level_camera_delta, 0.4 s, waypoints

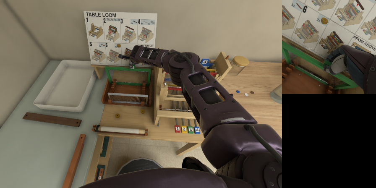R -65 529 573, -26 96 3, 9 0 100, 9, tips 13 27 105, 19 49 105, 6 49 105, -8 34 56, -18 33 50. Base. Head -10 56. Camera 1487, 0 83 56, 100 0 0

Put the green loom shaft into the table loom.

R501490500500500500491t502519493i499493497m500490496r500500496l502500497 B500500500
